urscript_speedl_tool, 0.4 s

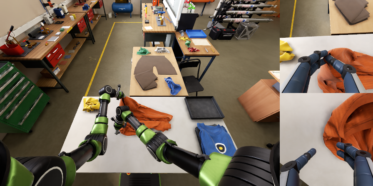R -156 904 324, 0 100 6, 51 -6 86, 53, tips 0 -36 146, 12 34 147, -12 34 146. L -170 786 579, 0 87 50, 99 7 -12, 0, tips 0 4 145, 12 -5 147, -12 -4 146. Base. Head 0 52. Camera 1041, 0 79 62, 100 0 0

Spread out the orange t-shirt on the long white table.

speedl(in_tool([-0.001, -0.001, 0.024, 0.00, 0.00, 0.00]), a=5) # right
rq_move(148) # right
set_thumb([0.000, 0.000, 0.000]) # right
set_index([0.000, 0.000, 0.000]) # right
set_middle([0.000, 0.000, 0.000]) # right
speedl(in_tool([0.001, 0.000, -0.003, 0.00, 0.00, 0.00]), a=5) # left
rq_move(255) # left
set_thumb([0.000, 0.000, 0.000]) # left
set_index([0.000, 0.000, 0.000]) # left
set_middle([0.000, 0.000, 0.000]) # left
set_base([0.000, 0.000, 0.000])
set_head([0.00, 0.00])
